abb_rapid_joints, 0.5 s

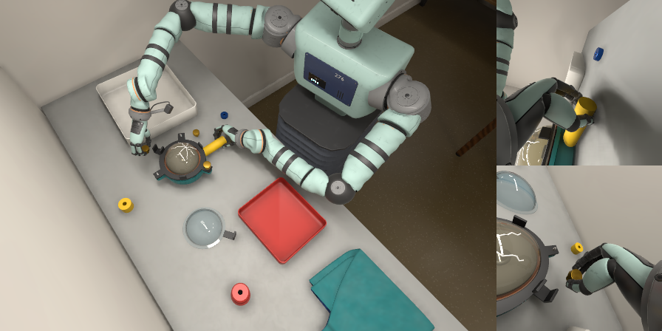R joints 85 76 -80 84 104 -49 22, 631 -327 115, 0 0 -100, 94 34 0, 18, tips 13 23 104, 18 54 105, 3 54 106. L joints 72 16 -77 95 43 -34 12, 405 -215 21, 36 -38 -85, 17 92 -34, 25, tips 14 -19 104, 19 -56 105, 6 -57 105. Torso joints 195. Base. Camera 810 274 979, -36 -32 -88, -67 74 1
T_ROB_R: MoveAbsJ [85.2,75.8,-79.8,84.4,104.4,-49.0,22.3], vmax, fine, tool0;
T_ROB_R: g_MoveTo 18.5;
T_ROB_R: Set_thumb [13.2,22.8,104.4];
T_ROB_R: Set_index [17.9,53.6,105.3];
T_ROB_R: Set_middle [3.4,54.2,105.5];
T_ROB_L: MoveAbsJ [71.8,15.9,-76.7,94.8,43.0,-33.8,12.3], vmax, fine, tool0;
T_ROB_L: g_MoveTo 25.4;
T_ROB_L: Set_thumb [13.9,-18.7,104.3];
T_ROB_L: Set_index [19.1,-56.3,105.3];
T_ROB_L: Set_middle [6.3,-57.1,105.2];
Set_torso [195.5];
Set_base [0.0,0.0,0.0];

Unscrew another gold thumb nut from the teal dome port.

T_ROB_R: MoveAbsJ [81.3,75.8,-88.8,89.0,73.2,-46.8,70.9], vmax, fine, tool0;
T_ROB_R: g_MoveTo 3.3;
T_ROB_R: Set_thumb [15.0,39.8,99.4];
T_ROB_R: Set_index [16.9,42.6,102.3];
T_ROB_R: Set_middle [3.9,48.4,103.6];
T_ROB_L: MoveAbsJ [71.7,16.0,-76.8,94.7,43.1,-33.4,12.1], vmax, fine, tool0;
T_ROB_L: g_MoveTo 10.5;
T_ROB_L: Set_thumb [21.8,-71.9,67.2];
T_ROB_L: Set_index [15.4,-20.3,83.2];
T_ROB_L: Set_middle [4.0,-34.3,93.3];
Set_torso [196.4];
